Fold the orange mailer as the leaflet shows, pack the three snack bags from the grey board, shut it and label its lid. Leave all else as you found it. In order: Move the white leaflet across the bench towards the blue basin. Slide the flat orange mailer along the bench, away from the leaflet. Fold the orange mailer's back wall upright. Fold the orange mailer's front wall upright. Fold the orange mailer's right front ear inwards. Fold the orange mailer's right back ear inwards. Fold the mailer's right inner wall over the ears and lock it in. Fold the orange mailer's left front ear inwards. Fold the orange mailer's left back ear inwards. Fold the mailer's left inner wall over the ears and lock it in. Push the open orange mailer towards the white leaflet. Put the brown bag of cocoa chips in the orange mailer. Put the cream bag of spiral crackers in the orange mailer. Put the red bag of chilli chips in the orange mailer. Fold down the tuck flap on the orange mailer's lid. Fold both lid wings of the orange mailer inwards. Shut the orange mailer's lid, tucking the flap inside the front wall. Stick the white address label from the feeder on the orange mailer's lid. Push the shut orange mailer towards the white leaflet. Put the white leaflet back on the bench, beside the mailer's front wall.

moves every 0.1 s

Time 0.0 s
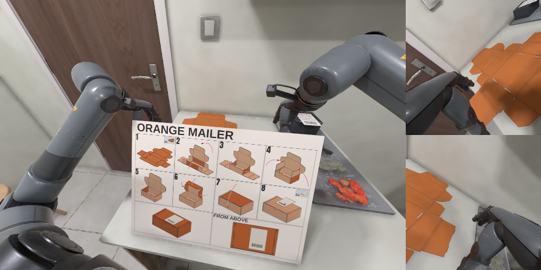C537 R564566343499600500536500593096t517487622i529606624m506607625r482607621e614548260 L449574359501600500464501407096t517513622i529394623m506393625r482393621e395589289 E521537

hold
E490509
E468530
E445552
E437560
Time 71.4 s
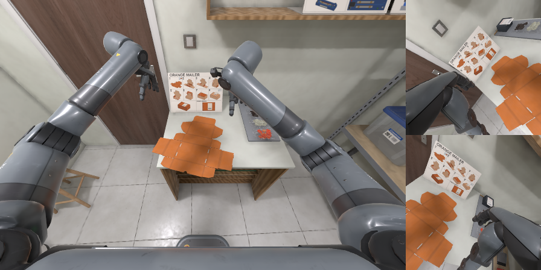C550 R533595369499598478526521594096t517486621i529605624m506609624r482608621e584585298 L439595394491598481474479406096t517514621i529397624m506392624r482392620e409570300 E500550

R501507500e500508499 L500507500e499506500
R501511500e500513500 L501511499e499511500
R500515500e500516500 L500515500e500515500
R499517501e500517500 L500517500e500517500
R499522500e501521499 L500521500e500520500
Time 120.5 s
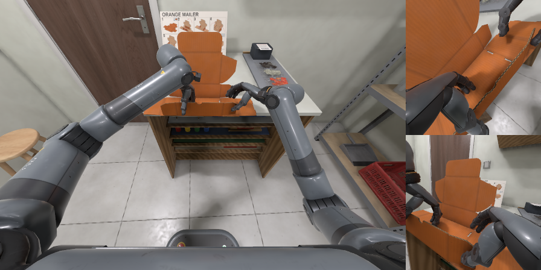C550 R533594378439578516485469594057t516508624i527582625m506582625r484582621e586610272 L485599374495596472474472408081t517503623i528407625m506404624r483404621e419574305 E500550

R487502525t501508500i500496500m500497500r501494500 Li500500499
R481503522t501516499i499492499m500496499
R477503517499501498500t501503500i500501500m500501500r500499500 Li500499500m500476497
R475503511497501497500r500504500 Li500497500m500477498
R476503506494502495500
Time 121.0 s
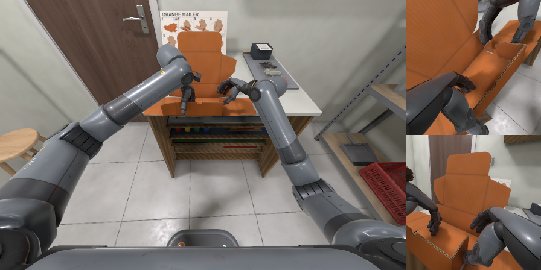C550 R522594386442580513484473595051t516513623i527580625m506581624r484580621e581607281 L485599374495596472474472408082t516503623i528406625m506403624r483404621e419574305 E500550

R478505502491503493500t501497500 Li500497500m500478498
R481506499489503492500 Lt501500500
R485506497487503492500t502499500
R489506497487504493500 Li500497499m500479498
R491506497486504493500 Lt500499500
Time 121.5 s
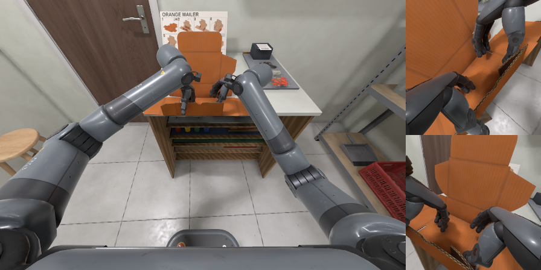C550 R515596383453588499488495599053t517512623i527581625m506582624r484581621e576602289 L485599374495596472474472408084t517504623i528405625m506403624r483404621e419574305 E500550

R493507496486504493500
R496505497489504496500 Lt499498501i500498500m500480499
R501503501499501501500t502497501 Lt499497501
R505500506509498505500
R508499509514496506500t502495500 Lt500495501m500481499
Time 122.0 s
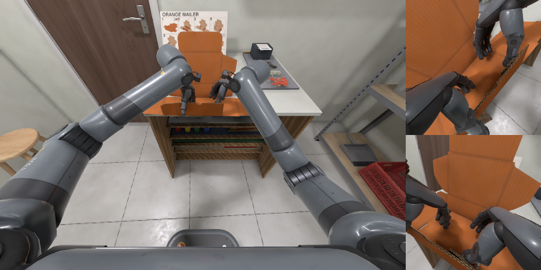C550 R515596382454589497489498599053t518513624i527581625m506582624r484581621e575600291 L485599374495596472474472408086t517505623i528402625m506402624r483404621e419574305 E500550

R510500510514496507500t500496500 Lt500495501i500501500
R511500510514496508500 Li500502500
R512500510513496508500 Lm500482499
R518500508511497507500
R523501505507497506500t499499500 Lt500498500
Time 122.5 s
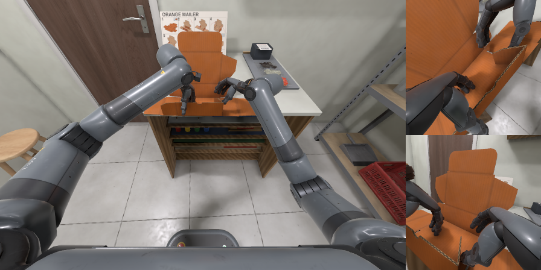C550 R522594385442581513484473595055t518510624i527581625m506582624r484581621e579606283 L485599374495596472474472408081t517501624i528404625m506403624r483404621e419574305 E500550

R526502501503495502500t499501500
R523502499500494499500t499502500 Lt500499500
R513501500 Lt500501500m500482500
R504502502
hold
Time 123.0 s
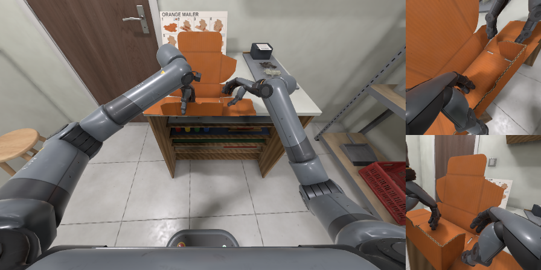C550 R530593384441580511479471593054t517511624i527581625m506582624r484581621e585605281 L485599374495596472474472408082t517502624i528404625m506403625r483404621e419574305 E500550

Lm500482499
hold
R505503505500501501500t500503500i500496500m500496500r500496500 Lt501500500
R521504511502506504500t500504500i500495500m500495500r500495500
R535506517504510507500t500504500i500495500m500495500r500495500 Lt500501500
R536506522505511508500t500504500m500497500
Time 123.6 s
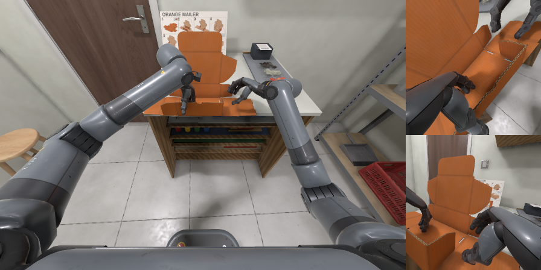C550 R538594387438576519488467594046t517514624i526577625m506577624r485577621e586607278 L485599374495596472474472408082t517503624i528404625m506404625r483404621e419574305 E500550

R530507526505511507500t500503499i500498500m500499500
R521506533505510506500t500500499i500499500
R512506539505509505500t500502500i500498500m500499500
R506506543504508504500t500508499i500495499m500497499
R499507541503507503500t500501500i500501500m500499500 Lt500499499
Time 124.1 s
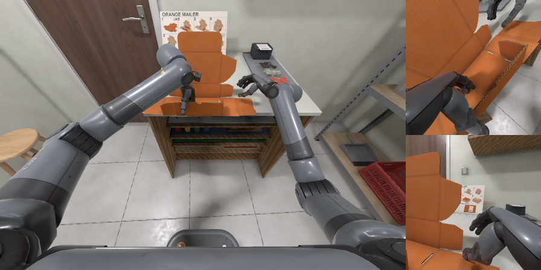C550 R548595402435567535506459591041t517518624i526574625m506576624r485576621e581606282 L485599374495596472474472408083t517504624i528404625m506404625r483404621e419574305 E500550

R487507533503506503500i500502500
R476506523502503503500
R471505512501500502500t500499500m500501500 Lt500499500m500481498
R475504501500499502500
R484504491500497503500 Lt500499501
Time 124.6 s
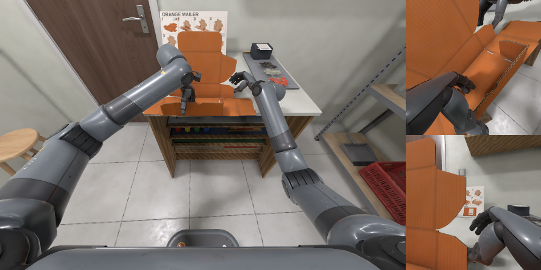C550 R538596413433562540513456589040t516519623i526575625m506575624r485576621e573605287 L485599374495596472474472408082t517503623i528404625m506404624r483404621e419574305 E500550

R494503485499496504500
R498503483498494506500t501499501
R496502484496493508500
R493501487493493509500
R489501490490493510500t501498500
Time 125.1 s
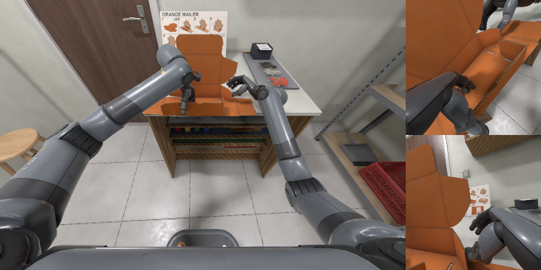C550 R535596404422555530509462592040t517519624i526575625m506576624r485576621e576608282 L485599374495596472474472408083t517503624i528404625m506403624r483404621e419574305 E500550

R487502494488494511500
R486502498486494511500
R485502500485494511500
R485502502486495510500 Lm500482499
R485503504487496509500
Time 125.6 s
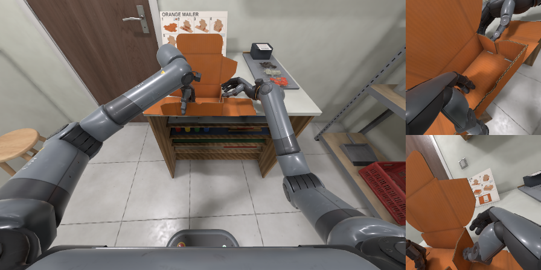C550 R527595400410543509504486599041t517518624i526575625m506576624r485576621e574606286 L485599374495596472474472408083t517503624i528404625m506403624r483404621e419574305 E500550

R485502507488497508500
R485503508491499506500
R487503508495500504500
R492503506
R497503505499500500500t500501500
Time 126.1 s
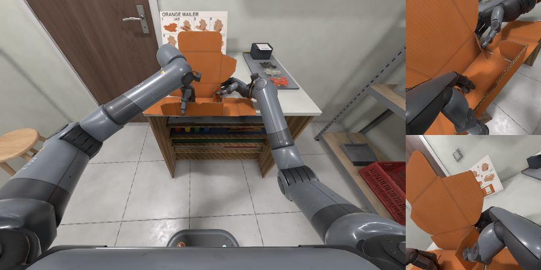C550 R520594402406534502501499600042t517517624i526575625m506576624r485576621e570603290 L485599374495596472474472408082t517503624i528404625m506403624r483404621e419574305 E500550

hold
hold
R500503503
Rt499500500i500496500m500496500r500496500
R499504503i500495500m500495500r500495500 Lm500482499
R498504503r500495500 Lm500482500
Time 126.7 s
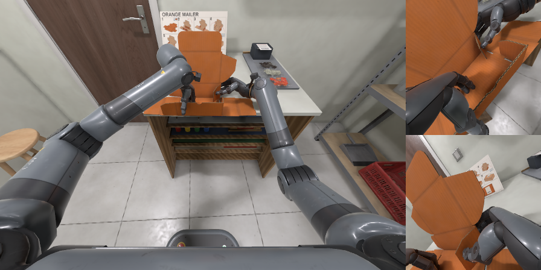C550 R520594402406534502501499600038t517518624i526572625m506572624r485573621e570603290 L485599374495596472474472408082t517503624i528404625m506403624r483404621e419574305 E500550

R497503503i500495500m500495500r500495500 Lt500500501m500483500
R497503503i500501500m500495500r500495500
R497503503i500501500m500495500r500495500 Lt500499500
R497503503m500495500r500495500 Lt499500500m500485500
R497503503t501504500i500498500m500500499 Lt500498500i500503500m500497500r500505500
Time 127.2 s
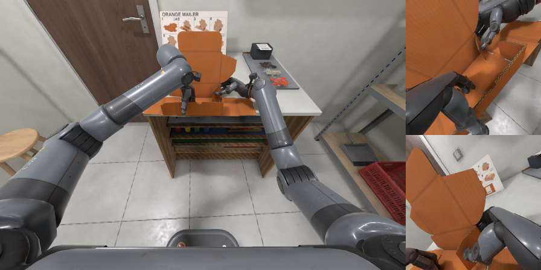C550 R519595402406534502501499600035t516517624i526571625m506566625r486565621e570603290 L485599374495596472474472408083t517503624i528404625m506404625r483404621e419574305 E500550

R496503503t501510498i500495499m500499499 Lt500494501i500505501m500501500r501506500
Rt501511498i500495499 Lt500494501m500501500
R497503502t501510499i500494499m500497500r500498500 Li500504501m500501501r500504500
Ri500494499m500495499 Lt500499500i500502500
R497503501t500506499i499493499m500495499r500498500 Lt500501500
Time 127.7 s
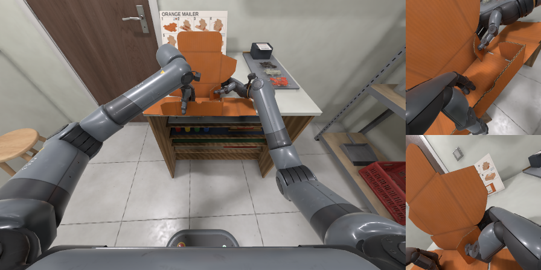C550 R518595402406534502501499600021t517527623i525565624m506564624r486562621e569603290 L485600374496596472474472408076t517500625i528407625m506406624r484411621e419574305 E500550

R497502502t500507499i499493499m500494499r500497500 Li500501500
R497502502t500508498i500494499m500494499r500497500 Lt500502499
R497502501t501509498i500495499m500495499r500496500
R497502501t501509498i500495499m500495499 Lm500499501
R497502501t501508498i500495499m500495499r500496499 Lt500499500i500501500m500500501r500501500
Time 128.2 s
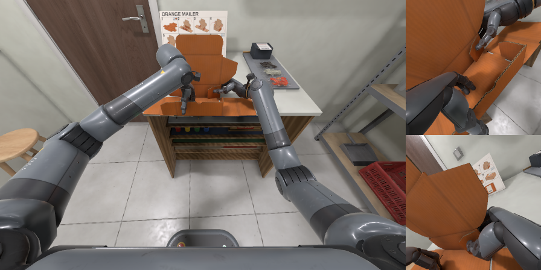C550 R517595401406534502501499600008t517534621i525558623m506558623r486559621e569603289 L485600374496596472474472408078t517502624i528407625m506407624r484412621e419574305 E500550

R497502502t500508498i500495499m500494499r500495498 Li500502500r500502500
R497502501t500509498i500495499m500494499
Rt501510497i500495499m500494498
Rt501511497i500494499m500493498 Lm500500501
Rt501512496
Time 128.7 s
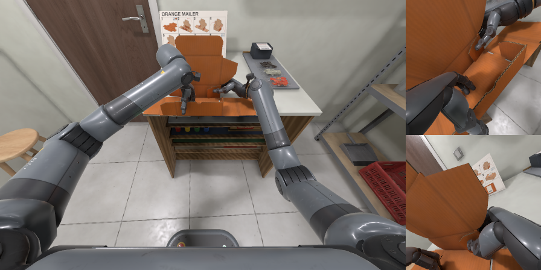C550 R517595402406534502502499600003t516536622i524555623m506556623r486557621e568603289 L485600374496596472474472408078t517502624i528408624m506407624r484414621e419574305 E500550

Rt501508498i500496499m500495499r500498499
R498502500499500500500t500502499i500500499m500499499r500499500
R498502499t500499500i500501500m500501500r500501500
R499502499i500502500m500502500r500502500
R500502499t500499500i500503500m500502500r500502500
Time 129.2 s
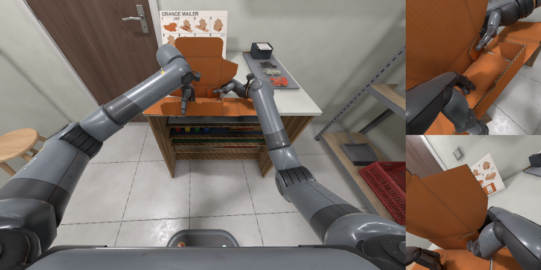C550 R517595401406534502502499600006t516534622i524556623m506558624r486559621e569604289 L485600374496596472474472408078t517502624i528408624m506407624r484414621e419574305 E500550

R502502500t500498500i500503500m500503500r500502500
R504502500499500499500t501492500i501509500m500509499r500505499
R506501500499500498500t501484501i501515501m500517499r499511499
R508500501500500497500t501481501i502519501m500516500r498517499
R512500500502500496500t500480501i502520501m500517501r498519500
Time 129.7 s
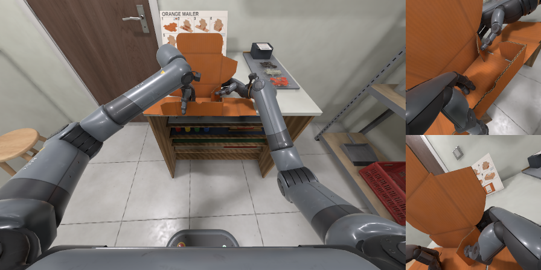C550 R519595400407537502502500600037t517519623i526572624m506574623r485572620e571604288 L485600374496596472474472408078t517502624i528407624m506407624r484414621e419574305 E500550

R516500499503500495500t500481501i502519501m500517501r498519501
R523499497505500492500t500483500i502517500m500519500r498519500
R529498495507500490500t501488500i501515500m500516500r499515500
R532498493508500488500t500492500
R531499491508500487500
